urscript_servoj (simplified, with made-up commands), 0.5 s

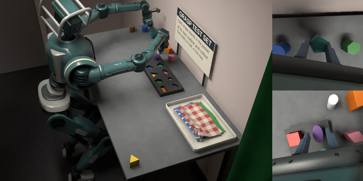R joints 88 0 -80 45 99 -79 -47, 589 68 71, 0 41 -91, 100 0 0, 42. L joints 95 35 -99 42 101 -71 -9, 677 356 62, 29 -9 -95, -26 -97 1, 40. Torso joints 268. Base. Camera -117 -1516 1247, 25 71 -66, 94 -33 0
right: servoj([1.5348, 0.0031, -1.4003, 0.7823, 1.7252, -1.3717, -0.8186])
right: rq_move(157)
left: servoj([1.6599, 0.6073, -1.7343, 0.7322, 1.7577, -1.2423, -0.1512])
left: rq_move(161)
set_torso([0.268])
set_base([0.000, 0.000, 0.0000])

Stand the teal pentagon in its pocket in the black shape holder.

right: servoj([1.5836, 0.2518, -1.3905, 1.1583, 1.7354, -1.4239, -0.5413])
right: rq_move(150)
left: servoj([1.7367, 0.6114, -1.7182, 0.8387, 1.7264, -1.3122, -0.0408])
left: rq_move(185)
set_torso([0.271])
set_base([0.000, 0.000, -0.0001])
